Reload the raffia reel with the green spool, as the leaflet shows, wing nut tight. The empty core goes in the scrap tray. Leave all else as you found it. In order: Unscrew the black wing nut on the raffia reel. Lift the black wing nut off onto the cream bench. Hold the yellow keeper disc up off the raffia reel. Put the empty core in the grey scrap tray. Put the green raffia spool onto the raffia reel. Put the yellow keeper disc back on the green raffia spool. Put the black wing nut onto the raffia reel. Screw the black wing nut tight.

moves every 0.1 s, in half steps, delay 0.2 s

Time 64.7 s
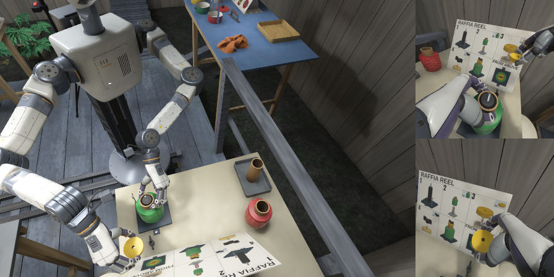C553 R450670287547587515530500405049t515513624i524577625m507578625r490543556l478542551e346648340 L452688328462574445418500557044t516486624i524427625m506426625r490457556l478458551e487646443

Rt502519497i500492499m499490497 Lt500505500i500495500m500495500
Lt499510500i500487500m500487500r500500503l501502503
Lt499506500i500489500m500486500r500501504l500501503
Lt499502500i500493500m500487500r500502507l500501504
Lm499493499r500501504l500501502
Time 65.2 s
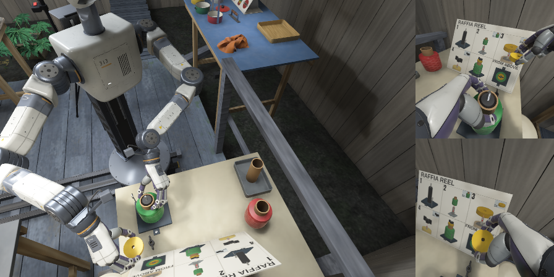C553 R450670287547587515530500405049t515513624i524577625m506578625r490543556l478542551e346648340 L452688328462575445418500557056t516491624i524420625m507421625r490458557l478458552e487647443

Lr500499504l501502504
Lt500499500m500502500r500500502
Lm500505501r500500502l501501504
Lm500505501l500500502
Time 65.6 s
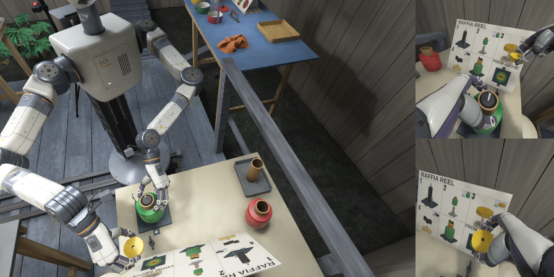C553 R450670287547587515530500405049t515513624i524577625m506577625r490543556l478542551e346648340 L452688328462575445418500557068t515494624i524413625m506408625r490459563l478460556e487647443

Lm500504500r500501501
L500492500t500506500i499495500m500497500r500501501
L498478501m500496500
L498454501m500495500r500500501
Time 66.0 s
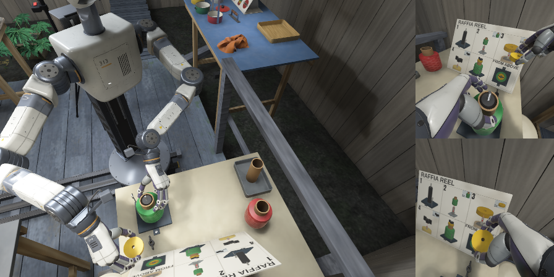C553 R450670287547587515530500405049t515513624i524577625m506577625r490543556l478542551e346648340 L452688328462575445418500557066t515493624i524413625m506411625r490459565l479461559e487647443

L500432500i500498500m500498500e506458495
R499498508 L503414500
R499498521 L507400505m500501500
R500498541 L523414522
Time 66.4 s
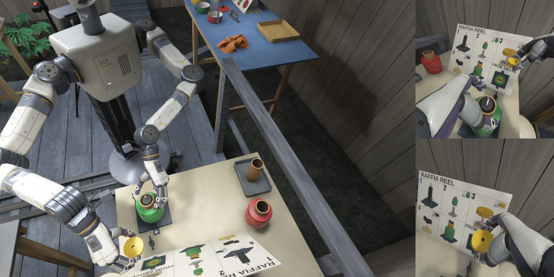C553 R450670287547587515530500405049t515513624i524577625m506577625r490543556l478542551e346648340 L452680328462575445418500557076t515499624i523408625m506407625r490460566l478461559e488643443

R501496561 L549442547498500501500e552468548
R502492578 L573474567497500503500e567490569
R502492594498500501500 L582490575497500503500e570498582
R504492603 L581500576497500503500e565506589
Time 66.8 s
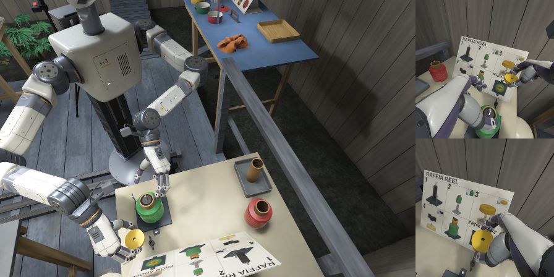C553 R449670294548587515530500405049t515513624i524577625m506577625r490543556l478542551e343648340 L456664332462574445418500557076t515499624i523408625m506408625r490460566l478461559e493634447

R500492604 L581502573497500503500e558506589
R499494597 L581502573e551508590
R501496582t500519497m500491498 L581500573497500503500e545504592
R501502564 L580500574e541500596
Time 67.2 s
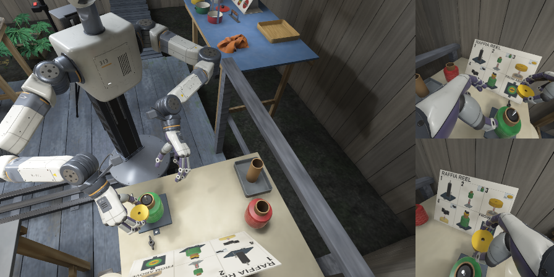C553 R450668313547587513530499404049t515513624i524577625m506577625r490543556l478542551e339647341 L472663347461572443417500556076t515499624i523408625m506408625r490460566l478461559e506634464

R502512543 L580500574498500504500e535498598
R501522523 L579500570
R500526510 L571500564498500501500
R500522503 L556502552498502501500
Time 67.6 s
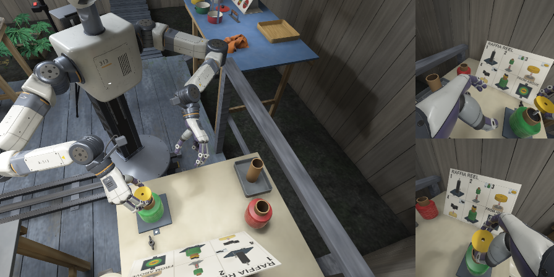C553 R450669327547587514530499404049t514513624i524577625m506578625r490543556l478542551e338648342 L488663362460571442417500556076t515499624i523408625m506408625r490460566l478461559e515635482

R500512500 L541500537
L525500521498500501500
R499500498500500503500
hold
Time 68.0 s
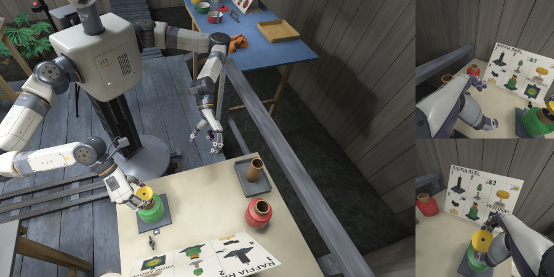C553 R450673328547587514530499405049t514514624i524577625m506578625r490543556l478542551e338649342 L500663372459570441418500557076t515499624i523408625m506408625r490460566l478461559e517635496

L500500500
hold
hold
R503500500
R504502499
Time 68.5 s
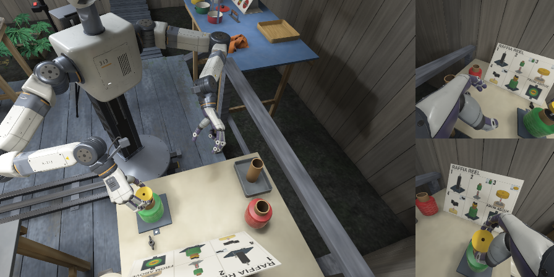C553 R450673328546588514530499405049t514514624i524577625m506578625r490543556l478542551e338649342 L501663374459569440417500556076t515499624i523408625m506408625r490460566l478461559e518636498

R502506499501500502500
R500508500
R500510500
R500510500
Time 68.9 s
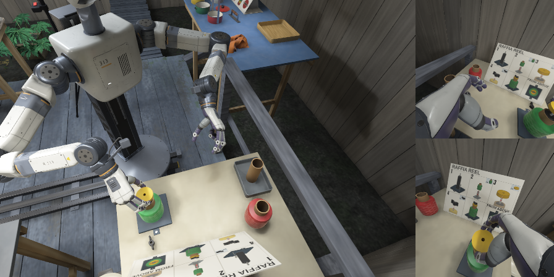C553 R450674328546588514530500405049t514514624i524577625m506578625r490543556l478542551e339649342 L501663374459569441417500556076t515499624i523408625m506408625r490460566l478461559e518636498

R500512500t502519497
R500512500
R500512500
R500510500
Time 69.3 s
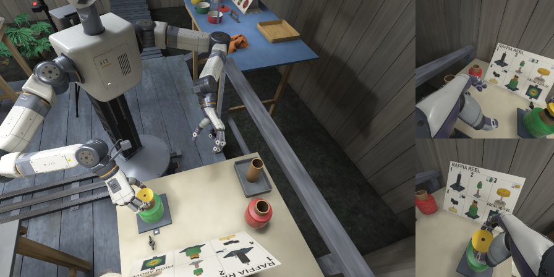C553 R450676328546588514530500405049t514514624i524577625m506578625r490543556l478542551e339650342 L501663374459569441417500556076t515499624i523408625m506408625r490460566l478461559e518636498

R500510500
R500510500
R500510500
R500510500
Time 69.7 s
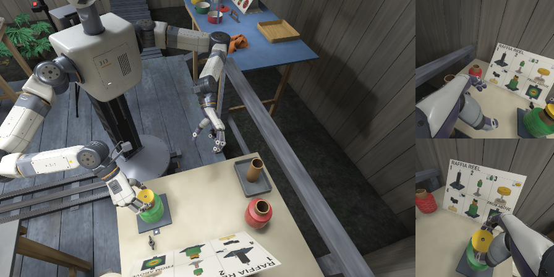C553 R450678328545588514530500405049t515513624i524577625m506578625r490543556l478542551e339651342 L501663374459569441417500556076t515499624i523408625m506408625r490460566l478461559e518636498

R500510500
R500512500
R500512500
R500510500
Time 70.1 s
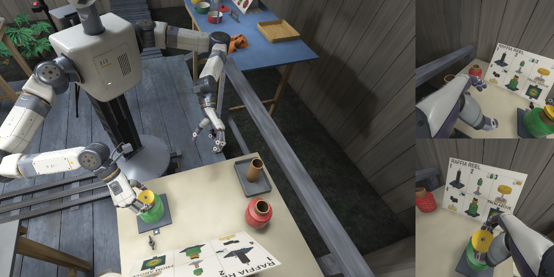C553 R450680328545588514530500405049t515513624i524577625m506578625r490543556l478542551e338651343 L501663374459569441417500556076t515499624i523408625m506408625r490460566l478461559e518636498

R500506500
hold
hold
Rt501509499i499496500m500495499
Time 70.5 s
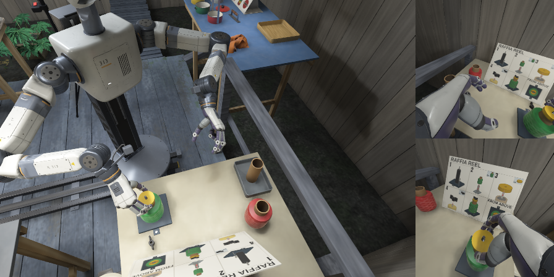C553 R450681328546588514530500405049t515514624i524577625m506578625r490543556l478542551e338652343 L501663374459569440417500556076t515499624i523408625m506408625r490460566l478461559e518636498

Rt499500500i500499500m500499500
Rt500498500i500502500m500502500
Rt500496500i500504500m500504500
Rt500495500i500508500m500507500r500499502l500499501
Rm500506500r500497503l500500503
Rt500498500r500498506l500499503
Ri499501500m500501500r500499504l501498506
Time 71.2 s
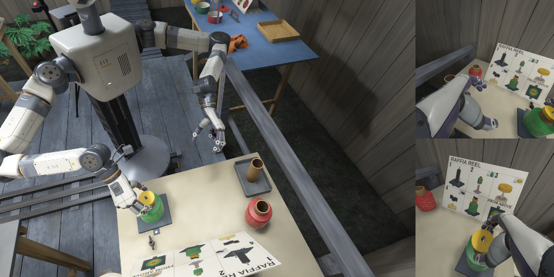C553 R450682328545588514530500405060t515508624i524583626m506583625r490542557l478541552e338652343 L501663374459569441417500556076t515499624i523408625m506408625r490460566l478461559e518636498

R500492500t500501500r500500503
R500476500r500500502l500500503
R500456497499496498500t500513500i500488500m500488500r500500504l500500503
R502438490497490500500l500500502
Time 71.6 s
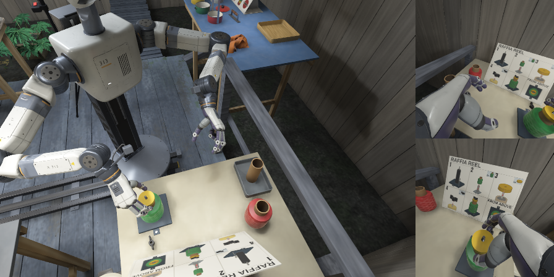C553 R450681328545588514530500405063t515508624i524586625m506585625r490540562l479539558e338652343 L501663374459569441417500556076t515499624i523408625m506408625r490460566l478461559e518636498

R502444480494482502500t500511500i500488500m500488500
R504462468491472505500t500502500i500499500m500499500
R507486461489466506500t501507499i500496499m500496499r500500499l500500498
R507496458489462506500t500499500i500498500m500499500r500500501l501500500
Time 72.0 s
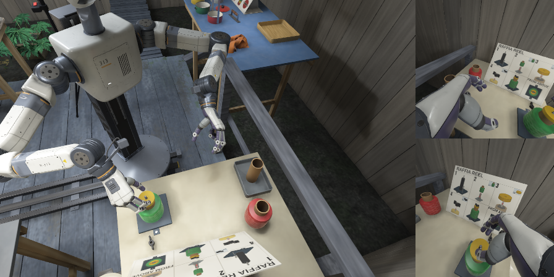C553 R451670325544589516538498407039t515520624i524573626m506573625r490540566l479539560e339649342 L501663374459569440417500556076t515499624i523408625m506408625r490460566l478461559e518636498

R507500458488462505500t501505499i500495499m500495499r500500499l500500499
R505502459487462503500t500499500i500501500m500501500r500500501l500500501e503492497
R505502459487464503500t500506499i500498499m500498499r500500499l500500499e512492495
R505502459488464505500t499499501i500501501m500501501r500500501l500500501
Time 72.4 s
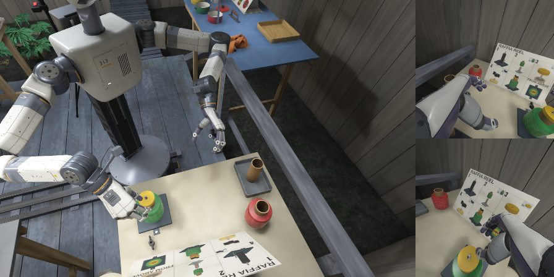C553 R452670316535592519563493423032t515523624i524570625m506570625r490540565l479539559e340647341 L501663374459569441417500556076t515499624i523408625m506408625r490460566l478461559e518636498

R506504464488462505500
R508506465487462506500
R504510468487462506500
R504514471487462506500
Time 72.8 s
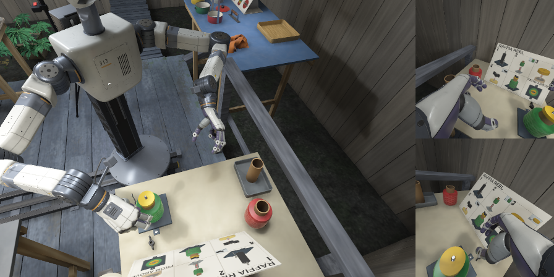C553 R453670310528594520579490439034t515522625i524571626m506571626r490540566l478539560e343646340 L501663374459569441417500556076t515499624i523408625m506408625r490460566l478461559e518636498

R504516473488462505500
R507520476488462505500
R505524481488464505500
R504528483487464506500
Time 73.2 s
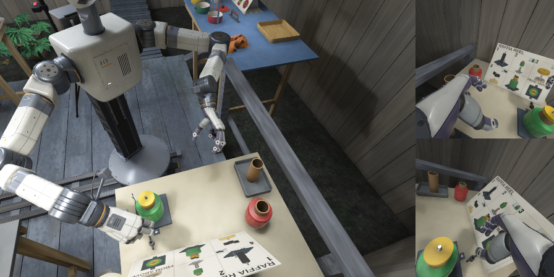C553 R453673304519596518592489462035t515522625i524571626m506571626r490540566l478539560e349647339 L501663374459569441417500556076t515499624i523408625m506408625r490460566l478461559e518636498

R503532487487462506500
R504536492488462505500
R502540493488462505500
R502542496487464506500
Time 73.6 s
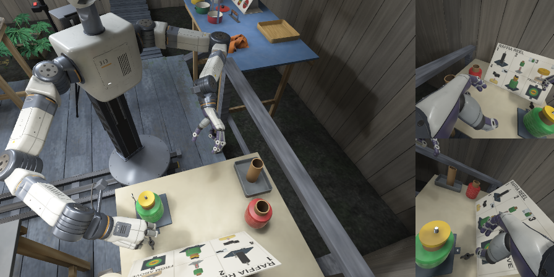C553 R454679301512598514599490488035t515522625i524571626m506571626r490540566l478539560e357649339 L501663374459569441417500556076t515499624i523408625m506408625r490460566l478461559e518636498

R502546499487462506500
R503548503488462505500
R503548503489462506500
R501548502488464507500
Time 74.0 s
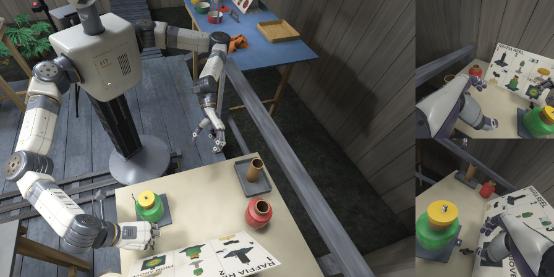C553 R454689300505600507598494517035t515522625i524571626m506571626r490540566l478539560e366651340 L501663374459569441417500556076t515499624i523408625m506408625r490460566l478461559e518636498

R501552502488468505500
R500562500493478504500e526510507
R500560500497488503500e519512508
R500546500e509510505
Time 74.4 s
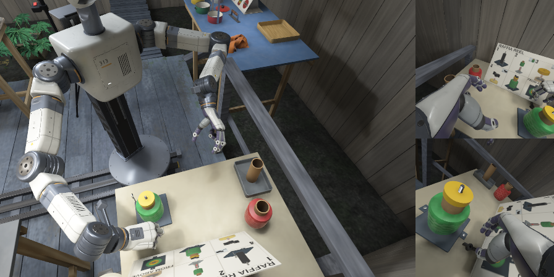C553 R454698300501600501593499537035t515522625i524571626m506571626r490540566l478539560e372653341 L501663374459569441417500556076t515499624i523408625m506408625r490460566l478461559e518636498

R500530500
R500516500
R500508500
hold
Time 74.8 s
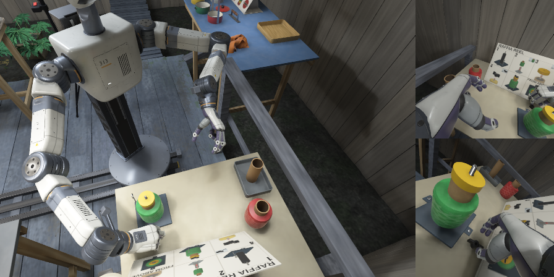C553 R454706300500600500592500540035t515522625i524571626m506571626r490540566l478539560e374655342 L501663374459569441417500556076t515499624i523408625m506408625r490460566l478461559e518636498

hold
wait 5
R499512498t501505499i500497499m500498499
R499524498t501510498i500495499m500496499r500500498l501500498
R499534498497500500500t500504499i500498499m500498499r499500500l501500500
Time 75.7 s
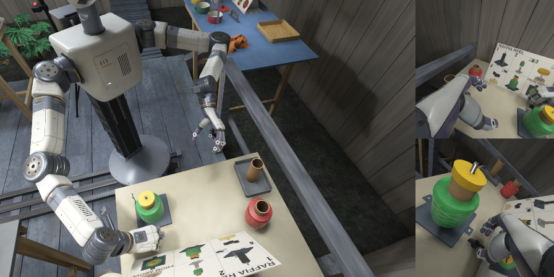C553 R454707300500600500592500540035t515522625i524571626m506571626r490540566l478539560e374655342 L501663374459569441417500556076t515499624i523408625m506408625r490460566l478461559e518636498

R499534498t500505499i500497499m500498499r500500498l500500498
R499532498t500497501i500501501m500500501r500500501l500500501
R500526500t500497501i500501501m500500501
R500518500
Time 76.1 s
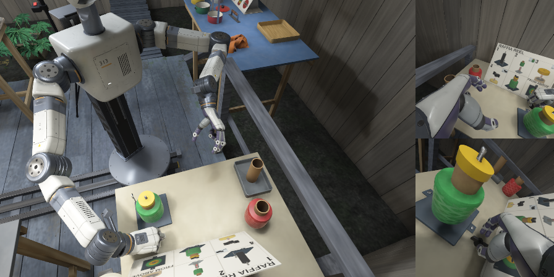C553 R454713300500600499592500540024t515529623i524567624m506568624r490540565l479539559e375658343 L501663374459569441417500556076t515499624i523408625m506408625r490460566l478461559e518636498

hold
hold
Rt500505500i500494500m500495500
hold
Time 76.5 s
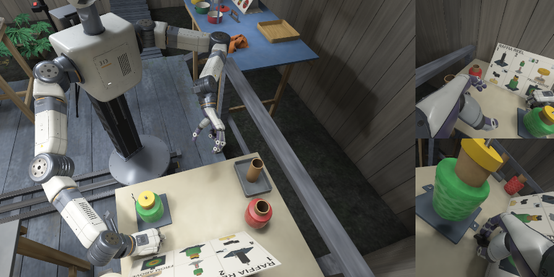C553 R454716300500600499592500540028t515526624i524568626m506568625r490540566l479539560e376659344 L501663374459569441417500556076t515499624i523408625m506408625r490460566l478461559e518636498

Rt500505500i500494500m500495500
Rt500504500i500494500m500495500
Rt500504500i500494500m500495500
Rt500502500i500496500m500495500
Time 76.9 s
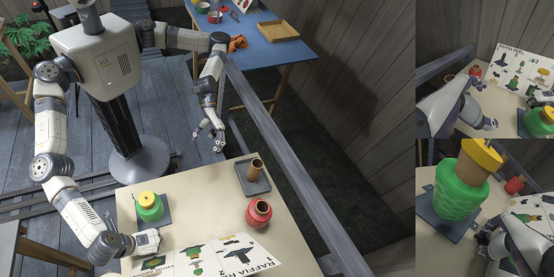C553 R454716300500600499592500540017t515531624i524562626m506563625r490540566l479539560e376659344 L501663374459569441417500556076t515499624i523408625m506408625r490460566l478461559e518636498

Rt500499500i500499500
Rt500506498i499496498m500498498r500500499l500500499
Rt501511497i499494498m500497498r500500497l500500497
Rt501509498i499496499m500499499
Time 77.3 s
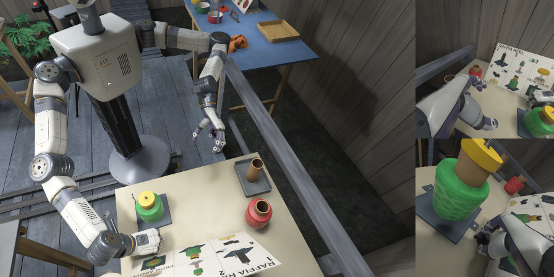C553 R454716300500600499592500540015t515530625i524559626m506560626r490540566l479539560e376659344 L501663374459569440417500556076t515499624i523408625m506408625r490460566l478461559e518636498

Rm500498499r500500497
Rr500500497l501501498
Ri499495498l501501498
Rm500497499r500500497l501501498
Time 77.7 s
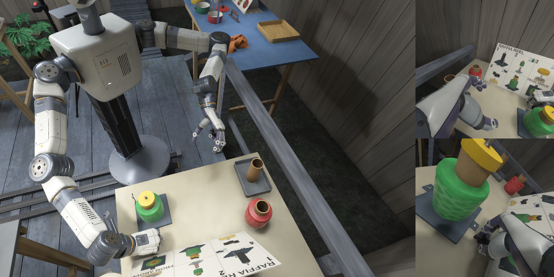C553 R454716300500600499592500540013t515532624i524559626m506560625r490540563l479539557e376659344 L501663374459569441417500556076t515499624i523408625m506408625r490460566l478461559e518636498

Rr500501498l500500498
Rt501508498r500501498l500500498
R501490502
R501474502r499501498l500501498
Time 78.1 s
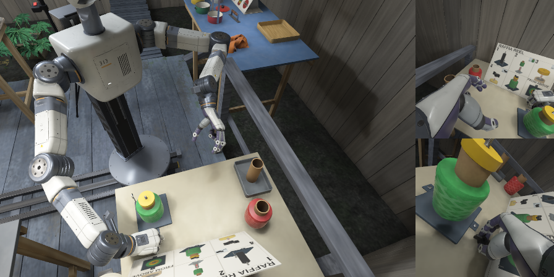C553 R454716299500600499592500540013t515531625i524559626m506560625r490540560l479540554e376659344 L501663374459569441417500556076t515499624i523408625m506408625r490460566l478461559e518636498

R500448500t502509498
R500426500m500496499
R499406498500502500500r500501499
R500392500502508499500
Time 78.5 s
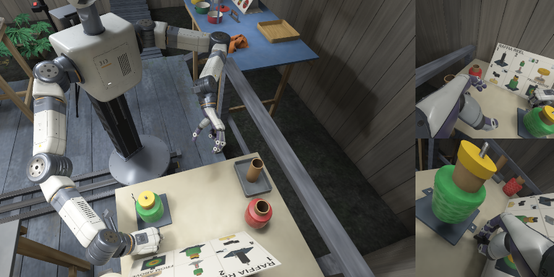C553 R454711300500600499592500540013t515532625i524559626m506560625r490542558l478541552e375657343 L501663374459569441417500556076t515499624i523408625m506408625r490460566l478461559e518636498

R500384500503520500500r500501499e472456485
R500382500501530502500t501509497e466450484
R498388504501538502500m500496498l500500499e461458488
R497404515500542500500t501510497e455468490
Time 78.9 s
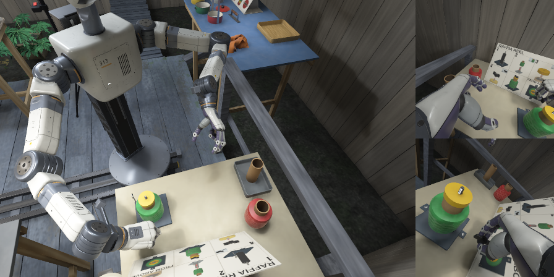C553 R454688300500600500595500531013t515532625i524559626m506560626r490542557l478541552e369647339 L501663374459569441417500556076t515499624i523408625m506408625r490460566l478461559e518636498

R497426531502542499500e451480494
R496450545502542499500
R495468556502542499500
R494484568500542500500
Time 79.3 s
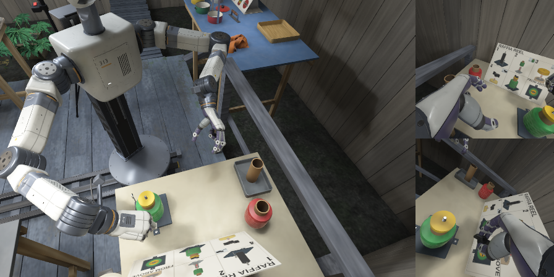C553 R453672302500600500600500507013t515532624i524559626m507560625r490543557l478541551e362643338 L501663374459569440417500556076t515499624i523408625m506408625r490460566l478461559e518636498

R494492575501542502500
R494500578503540500500
R493504570503536500500
R494508559502532499500
